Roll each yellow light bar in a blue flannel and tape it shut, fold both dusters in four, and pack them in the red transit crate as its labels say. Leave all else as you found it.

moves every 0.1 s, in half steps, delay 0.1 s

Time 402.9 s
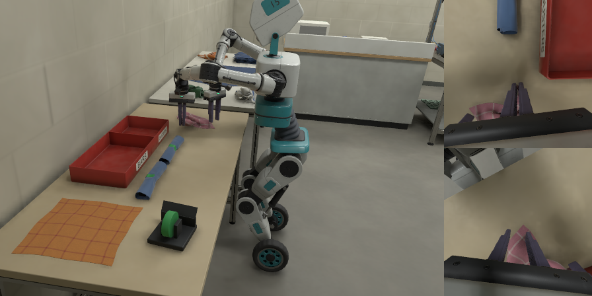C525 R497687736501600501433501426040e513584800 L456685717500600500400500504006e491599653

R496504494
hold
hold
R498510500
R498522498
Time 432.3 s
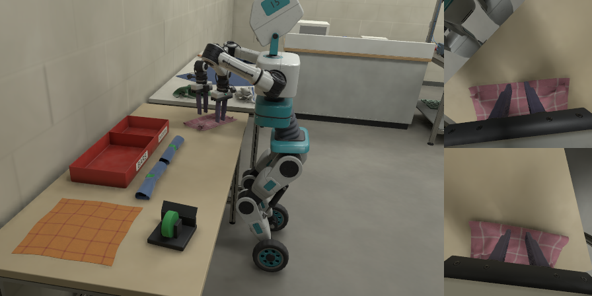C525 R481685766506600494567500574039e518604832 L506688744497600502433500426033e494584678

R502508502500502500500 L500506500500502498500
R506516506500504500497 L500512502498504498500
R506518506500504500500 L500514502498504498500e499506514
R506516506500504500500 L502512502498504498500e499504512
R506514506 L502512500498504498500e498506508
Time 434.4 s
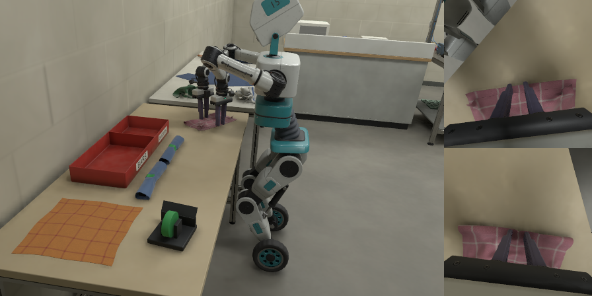C525 R483694768506600494570500571031e518608833 L507694745500600500430500429030e492588682

hold
hold
R500502500500500498495 L500504498500500500496
hold
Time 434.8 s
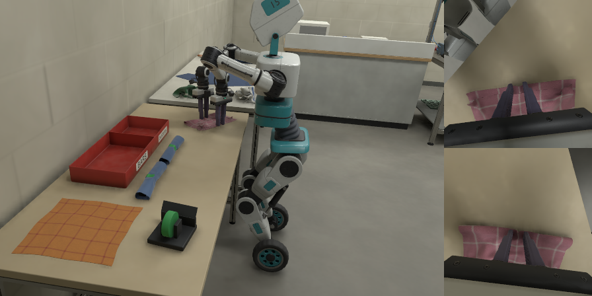C525 R483694768506600494570500571023e518608833 L507694745500600500430500429022e492588682

hold
hold
R500504500500500500496 L500504500500500500496
hold
hold
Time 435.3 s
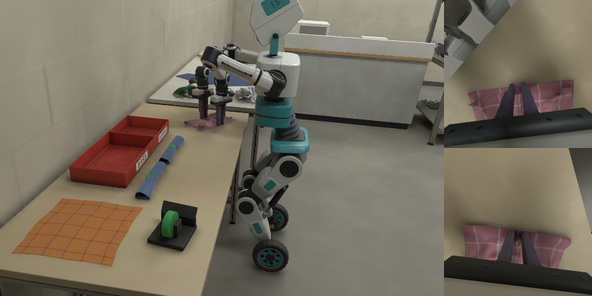C525 R483694768506600494570500571019e518608833 L507694745500600501430500429018e492588682

hold
R502502502500500500496 L500504500500500500496
hold
R500504500
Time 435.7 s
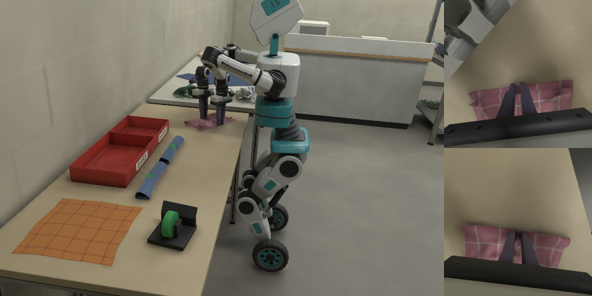C525 R483694768506600494570500571015e518608833 L507694745499600501430500429014e492588682

hold
R500504500500498500496 L500504498500500498497
hold
hold
hold
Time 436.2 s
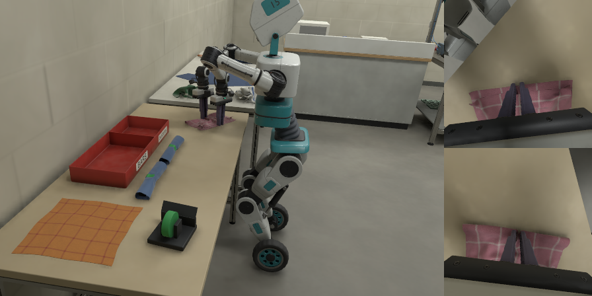C525 R483694768506600494570500572011e518608833 L507694745500600501430501429011e492588681

R500504500500500498497 L500504500498500500497
hold
hold
hold
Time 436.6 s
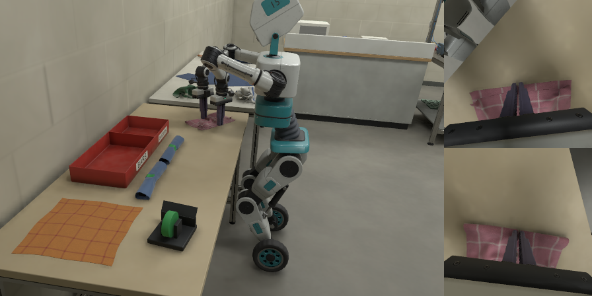C525 R483694768506600494570500572007e518608833 L507694745500600500430500429006e492588682

R500504500500500500497 L502504500500500500497
hold
R500504502500502500504 L502504498500500498505
hold
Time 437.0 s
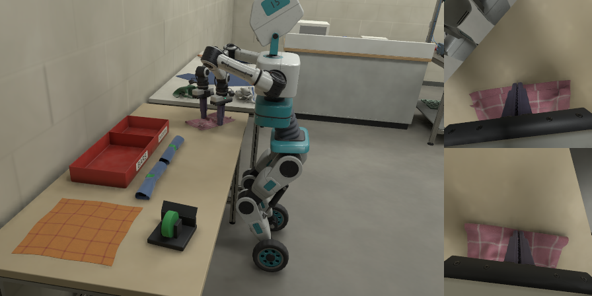C525 R483694768506600494570500571002e518608833 L507694745500600500430500429002e492588682

R500504500500500500495 L500504500500500500495
hold
hold
hold
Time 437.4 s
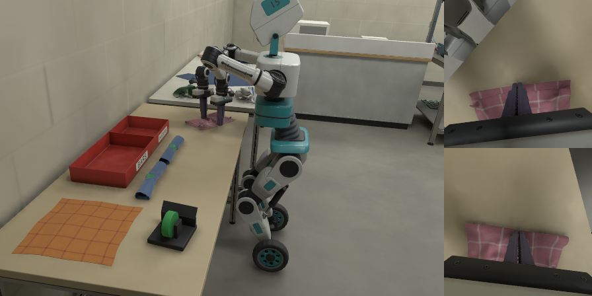C525 R483694768506600494570500571002e518608833 L507694745499600500430500429002e492588682

hold
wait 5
R500494502e500490498 L500496498
R500486502 L502486498
R500478500 L502480500
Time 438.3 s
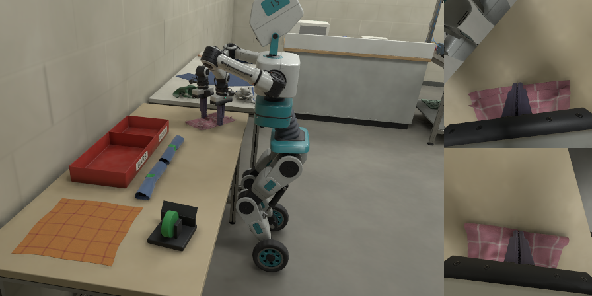C525 R483692768506600494570500571002e519607833 L507692745500600500430500429002e493587681

R500478500 L500478500
R500478500 L498476500
R500474498 L500476500
R500468498 L502470500
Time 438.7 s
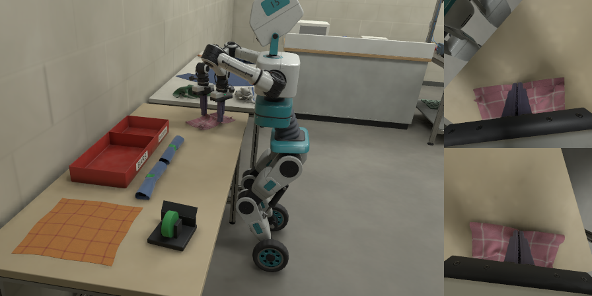C525 R483687768506600494570500571002e519605834 L507687745500600500430500429002e493585679

R500464500 L500464500
R500460500 L500460498e509476489
R500456500 L500456498e511474489
R498456502 L502454500
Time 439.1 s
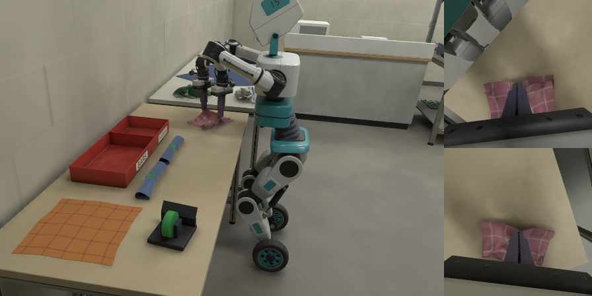C525 R483678768506600494570500571002e520601834 L507678744500600500430500429002e495580677

R498454502 L502454500
R500454500e506474498 L500454500
R500454500e506474498 L500454500
R498454500e504478496 L500454500
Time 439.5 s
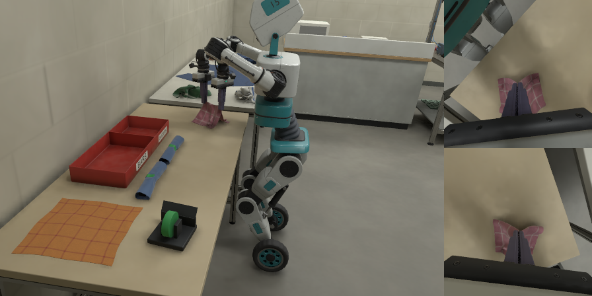C525 R483668768506600494570500571002e521596834 L507668744500600500430500429002e497576674

R498456500e504480496 L500454500
R500456500e506480498 L500454500
R500458502 L500458498
R500474500 L500474498
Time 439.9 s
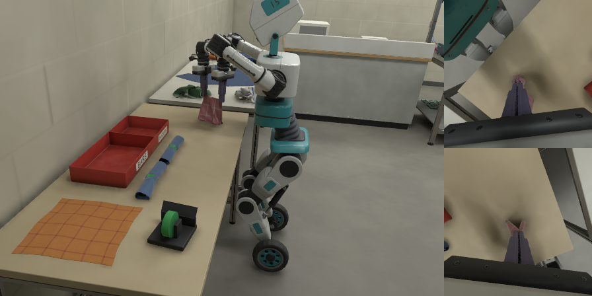C525 R483658768506600494570500571002e523591833 L507658744500600500430500429002e500572671

R500492500 L500492500
R500500500
hold
hold
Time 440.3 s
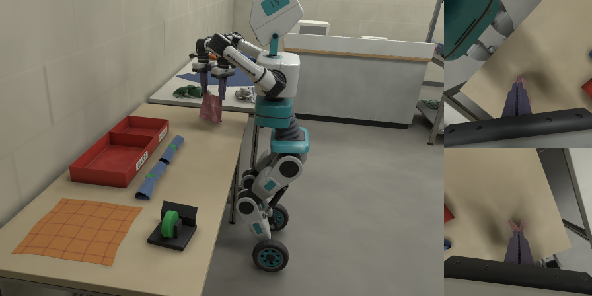C525 R483657768506600494570500571002e523591833 L507657744500600500430500429002e500572671

hold
hold
hold
hold
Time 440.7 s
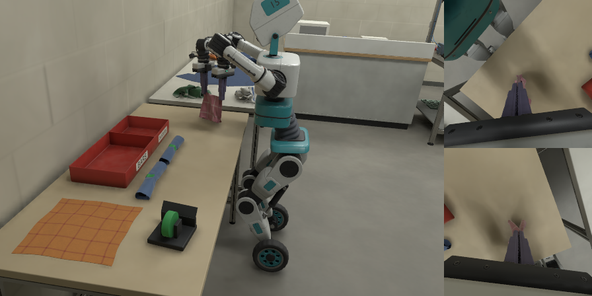C525 R483657768506600494570500571002e523591833 L507657744500600500430500429002e500572671

hold
hold
hold
hold
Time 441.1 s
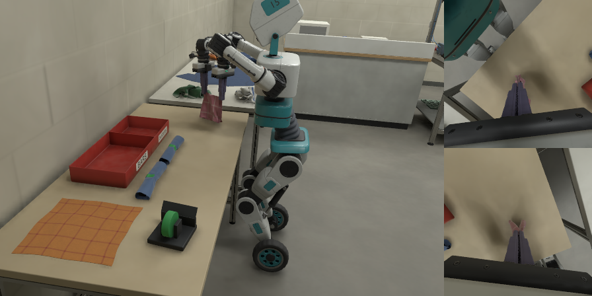C525 R483657768506600494570500571002e523591833 L507657744500600500430500429002e500572671

hold
hold
hold
hold
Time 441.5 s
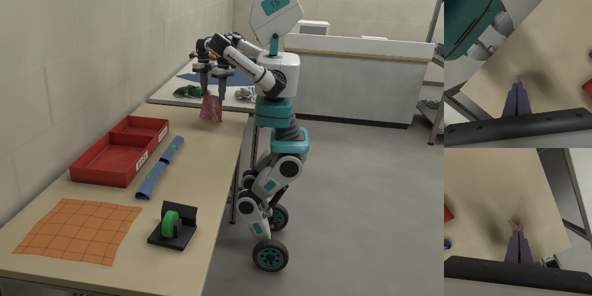C525 R483657768506600494570500571002e523591833 L507657744500600500430500429002e500572671

hold
hold
hold
hold
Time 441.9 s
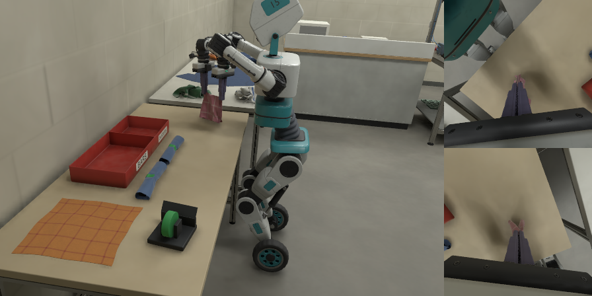C525 R483657768506600494570500571002e523591833 L507657744500600500430500429002e500572671

hold
hold
hold
hold
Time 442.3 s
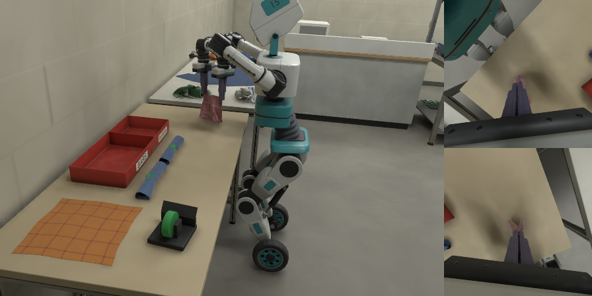C525 R483657768506600494570500571002e523591833 L507657744500600500430500429002e500572671

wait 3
R490498495500508500500 L483500491500508500500
R479498489498516502500 L465498480498516502500
R477500487498520502500 L456498475498518502500
R477498487498520502500 L456498477498518502500e497508476
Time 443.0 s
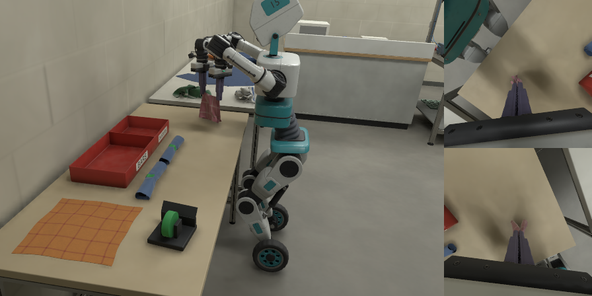C525 R480656766505600493577501564002e521591832 L501656741499600500423499436002e499574667

R477496487500520504500 L458498476498520502500e499506478
R479498487500518504500 L459498478498520504500
R477498487498518502500 L458498476498518504500
R477498487498520502500 L458496476498518502500
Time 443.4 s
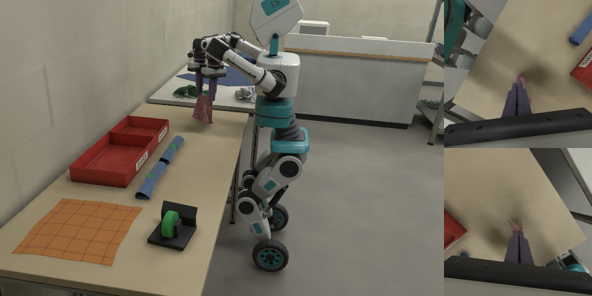C525 R475656764502600492585503552002e520590828 L492656736497600499415497448002e498576662

R477498487498520502500 L457496479498520502500
R477496489498520502500 L459498478498520502500
R477498489498520502500e495492484 L459498478500520502500
R477498487498518504500 L458498476498520504500
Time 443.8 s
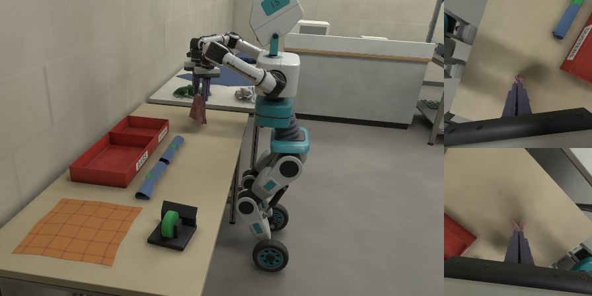C525 R470655761499600490592505538002e518589825 L482655731496600499408496462002e497579658

R479498487500518504500 L458498476498518504500
R479498487500520502500 L459498480498518504500
R479498487498520502500 L459500480498518504500e501504486
R479500487498518504500 L461500480500520502500e501504486
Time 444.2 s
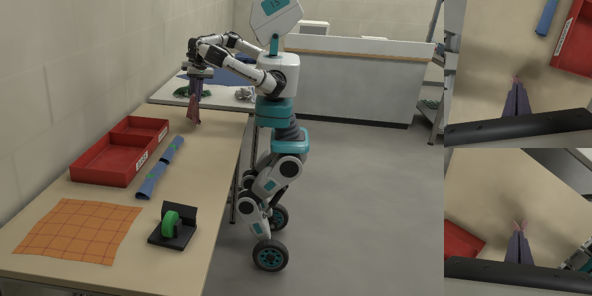C525 R465655758496599490597507524002e517589822 L473655726493600498403493475002e497581655

R481500485500518504500 L459500480500520504500
R481500485500520504500 L459502480498518504500
R481502485500518504500 L461502480498518504500
R481502485498518504500 L461502482500518504500
